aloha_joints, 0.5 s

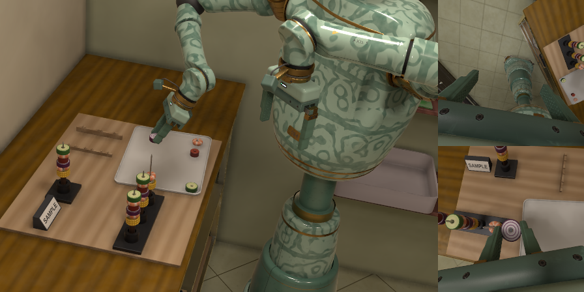R joints 53 65 -96 125 46 -87 -51, 357 -324 222, 45 -22 -87, -43 -90 1, 32. L joints 128 43 -112 104 151 -107 90, 410 211 560, 0 0 -100, 0 -100 0, 110. Torso joints 601. Base. Camera 1271 1033 1254, -54 -64 -54, -80 58 12
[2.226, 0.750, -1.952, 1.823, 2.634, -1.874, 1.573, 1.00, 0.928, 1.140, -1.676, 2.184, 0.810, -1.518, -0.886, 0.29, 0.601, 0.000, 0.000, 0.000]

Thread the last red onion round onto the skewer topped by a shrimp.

[2.227, 0.750, -1.951, 1.824, 2.634, -1.873, 1.574, 1.00, 0.965, 0.956, -1.631, 2.067, 0.928, -1.624, -0.845, 0.23, 0.601, 0.000, 0.000, 0.000]
